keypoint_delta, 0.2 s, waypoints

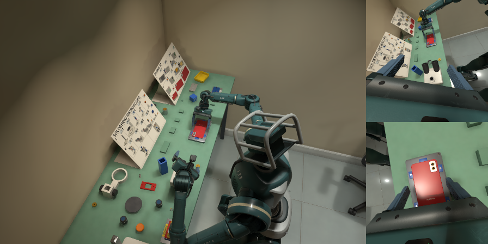R 82 1395 1236, -17 86 -49, -95 -1 31, 92. L -7 1079 733, 10 52 85, 76 51 -41, 110. Base. Camera 1451, -2 74 67, 100 3 0

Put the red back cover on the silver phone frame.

R499440510502499500502501500 L499500500502500499500502500 B500500500
